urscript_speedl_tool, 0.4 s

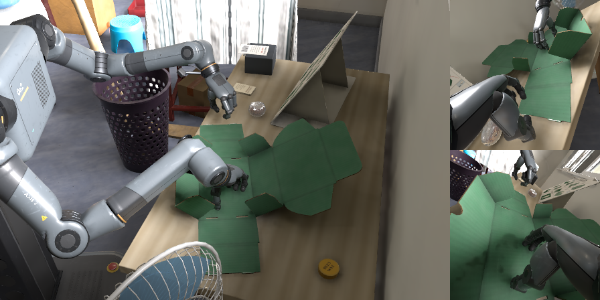R -13 908 884, 1 100 1, 47 -1 88, 70, tips 17 3 123, 27 90 125, 6 89 124, -17 91 121. L -22 881 1229, 8 99 -8, -66 11 75, 21, tips 17 -21 108, 26 -72 109, 6 -44 75, -13 -40 67. Base. Camera 926, -1 64 76, 100 2 0

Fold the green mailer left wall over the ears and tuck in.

speedl(in_tool([0.000, 0.000, 0.000, 0.00, 0.00, 0.00]), a=5) # right
rq_move(74) # right
set_thumb([0.000, 0.000, 0.000]) # right
set_index([0.000, 0.000, 0.000]) # right
set_middle([0.000, 0.000, 0.000]) # right
set_ring([0.000, 0.000, 0.000]) # right
speedl(in_tool([0.009, 0.006, 0.092, -0.01, 0.02, 0.00]), a=5) # left
rq_move(200) # left
set_thumb([0.000, 0.000, 0.000]) # left
set_index([0.000, 0.000, 0.000]) # left
set_middle([0.000, 0.000, 0.000]) # left
set_ring([0.000, 0.000, 0.000]) # left
set_base([0.000, 0.000, 0.000])
